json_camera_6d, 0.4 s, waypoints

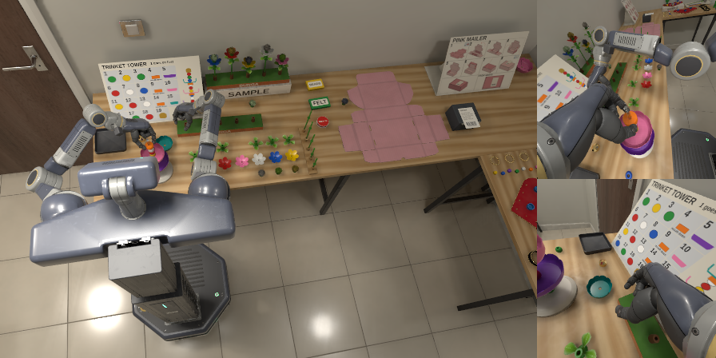R -385 -238 1792, -32 67 67, -81 -55 17, 23, tips 15 20 125, 15 73 126, 6 43 74, -10 40 66, -22 39 59. L -468 -138 1593, 19 67 71, -76 56 -32, 15, tips 16 -24 124, 15 -66 126, 7 -44 68, -10 -41 60, -21 -40 54. Base. Camera 1685, 8 -40 -91
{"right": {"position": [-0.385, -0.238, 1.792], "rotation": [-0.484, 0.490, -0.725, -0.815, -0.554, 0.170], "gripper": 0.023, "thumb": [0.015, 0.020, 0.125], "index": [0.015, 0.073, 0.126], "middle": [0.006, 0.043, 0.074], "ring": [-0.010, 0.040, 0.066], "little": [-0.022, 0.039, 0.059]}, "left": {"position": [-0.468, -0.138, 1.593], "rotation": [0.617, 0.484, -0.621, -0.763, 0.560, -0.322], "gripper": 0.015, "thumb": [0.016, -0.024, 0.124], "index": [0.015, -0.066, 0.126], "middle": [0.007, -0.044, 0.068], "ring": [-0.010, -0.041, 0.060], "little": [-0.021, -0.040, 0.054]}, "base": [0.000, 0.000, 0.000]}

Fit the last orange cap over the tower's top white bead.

{"right": {"position": [-0.385, -0.238, 1.792], "rotation": [-0.485, 0.490, -0.725, -0.815, -0.554, 0.170], "gripper": 0.023, "thumb": [0.016, 0.020, 0.125], "index": [0.015, 0.073, 0.126], "middle": [0.006, 0.043, 0.073], "ring": [-0.010, 0.040, 0.066], "little": [-0.021, 0.039, 0.059]}, "left": {"position": [-0.471, -0.127, 1.617], "rotation": [0.617, 0.485, -0.620, -0.763, 0.561, -0.321], "gripper": 0.000, "thumb": [0.017, -0.031, 0.123], "index": [0.016, -0.058, 0.124], "middle": [0.007, -0.044, 0.067], "ring": [-0.010, -0.042, 0.060], "little": [-0.021, -0.040, 0.055]}, "base": [0.000, 0.000, 0.000]}
